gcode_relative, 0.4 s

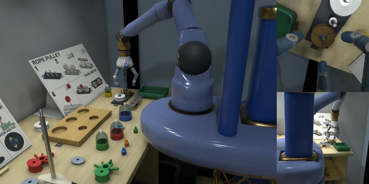R 453 -340 75, 0 0 -100, 100 -4 0, 74, tips 0 -46 147, 38 22 147, -38 22 146. Base. Camera -30 780 494, 32 -87 -36, -94 -33 -3

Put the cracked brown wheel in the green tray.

G91 G1 X0.2 Y-0.3 Z-36.5 A0.0 B0.0 C0.0 S73.0
